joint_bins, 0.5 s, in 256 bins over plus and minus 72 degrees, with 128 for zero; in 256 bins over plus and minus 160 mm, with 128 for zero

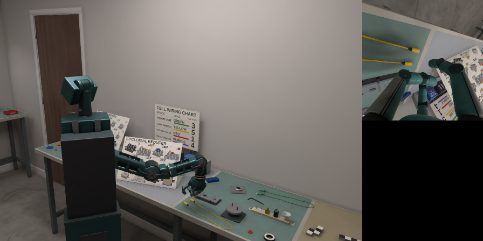R joints 99 59 47 -3 -103 -120, 69 -540 944, 56 20 -81, 75 29 59, 30, tips 0 22 125, 20 12 153, -21 12 153. Torso joints 647. Base. Camera -1300 32 1805, 90 -34 -28, -34 -94 3

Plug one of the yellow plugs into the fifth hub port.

128 125 130 128 128 129 52 128 128 128 128 128 128 128 128 128 128 128 128 128
